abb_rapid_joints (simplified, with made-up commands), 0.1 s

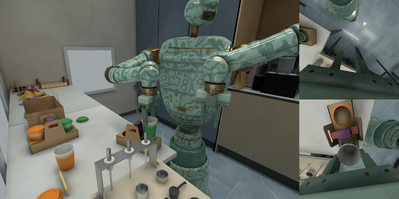R joints 77 20 -78 108 118 -125 31, 403 -44 156, -1 0 -100, -99 -13 1, 64. L joints 126 47 -127 132 118 -79 107, 357 199 197, 0 0 -100, -10 99 0, 35. Torso joints 338. Base. Camera 904 313 456, -77 -55 -32, -58 81 1
T_ROB_R: MoveAbsJ [77.0,20.4,-77.8,108.3,118.2,-125.1,31.1], v10, fine, tool0;
T_ROB_R: g_MoveTo 64.1;
T_ROB_L: MoveAbsJ [126.5,46.6,-126.5,132.5,118.0,-78.7,106.6], v10, fine, tool0;
T_ROB_L: g_MoveTo 35.5;
Set_torso [338.3];
Set_base [0.0,0.0,0.0];

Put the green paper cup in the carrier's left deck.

T_ROB_R: MoveAbsJ [76.4,20.6,-77.7,108.1,117.6,-125.0,30.7], v30, fine, tool0;
T_ROB_R: g_MoveTo 62.8;
